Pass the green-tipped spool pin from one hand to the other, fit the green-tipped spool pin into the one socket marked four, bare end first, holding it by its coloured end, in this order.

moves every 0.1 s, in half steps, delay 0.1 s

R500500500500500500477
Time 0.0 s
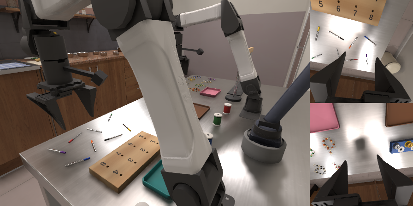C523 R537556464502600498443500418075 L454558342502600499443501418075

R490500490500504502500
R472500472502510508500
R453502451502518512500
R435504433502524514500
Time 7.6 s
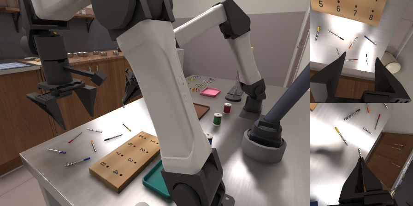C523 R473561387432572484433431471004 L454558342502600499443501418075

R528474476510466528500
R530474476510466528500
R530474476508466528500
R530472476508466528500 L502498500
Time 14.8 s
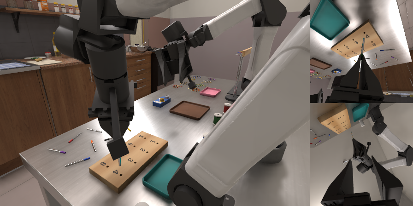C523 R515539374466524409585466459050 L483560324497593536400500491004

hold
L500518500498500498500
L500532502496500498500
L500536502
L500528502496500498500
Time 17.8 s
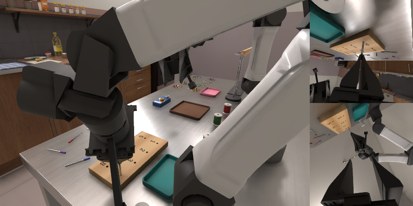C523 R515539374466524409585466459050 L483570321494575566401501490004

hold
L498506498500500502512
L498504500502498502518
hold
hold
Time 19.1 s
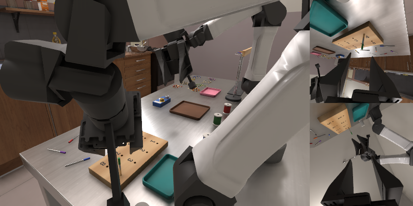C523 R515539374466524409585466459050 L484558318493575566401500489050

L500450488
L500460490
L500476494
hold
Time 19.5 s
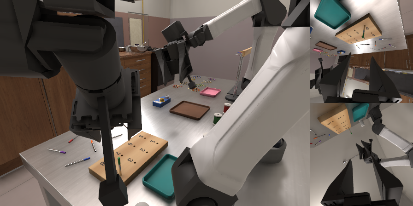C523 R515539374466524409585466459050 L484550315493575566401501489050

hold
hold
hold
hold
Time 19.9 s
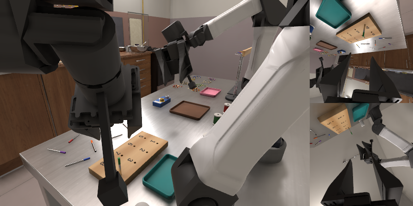C523 R515539374466524409585466459050 L484550315494575566401501489050

hold
hold
hold
hold
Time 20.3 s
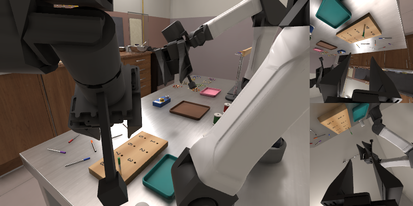C523 R515539374466524409585466459050 L484550315494575566401501489050

hold
hold
hold
hold
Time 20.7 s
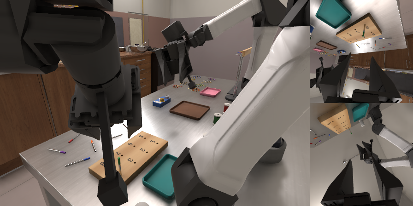C523 R515539374466524409585466459050 L484550315493575566401501489050

done
